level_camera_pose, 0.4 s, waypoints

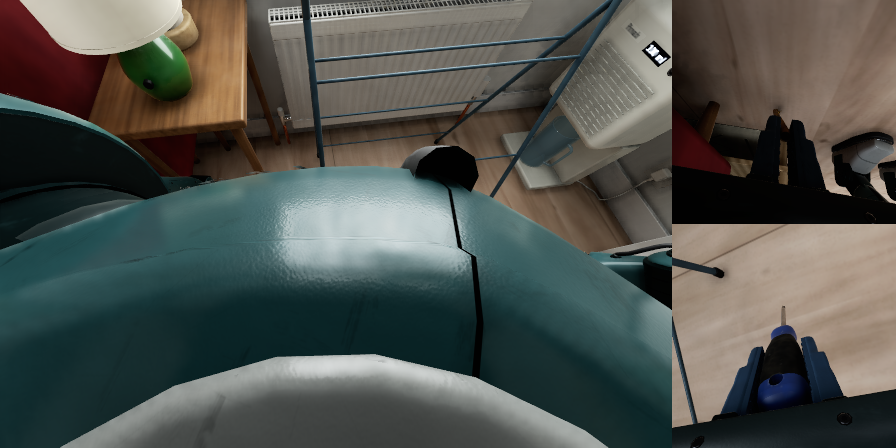R 388 712 148, 44 88 17, 6 16 -99, 32. L -410 753 227, -2 80 -59, 100 2 -2, 9. Base. Head 18 69. Camera 918, 0 93 36, 100 0 0
R597678287544588517506516401032 L398688307498580441600502498009 B500500500 E500500

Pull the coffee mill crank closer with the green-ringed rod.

R597678287544588517506516401000 L399688306502580441600499502000
